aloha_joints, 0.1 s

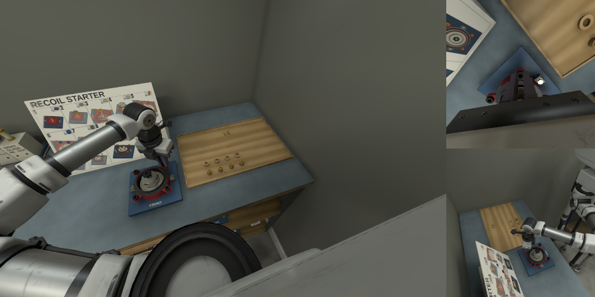R joints -72 98 90 120 83 85 -19, 653 80 73, 1 0 -100, -49 -87 0, 13. Torso joints 646. Base. Camera 243 -25 574, 61 -21 -76, -32 -95 0
[-1.249, 1.711, 1.568, 2.101, 1.457, 1.491, -0.331, 0.11, 0.646, 0.000, 0.000, 0.000]

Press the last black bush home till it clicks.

[-1.244, 1.697, 1.594, 2.098, 1.480, 1.477, -0.331, 0.11, 0.646, 0.000, 0.000, 0.000]
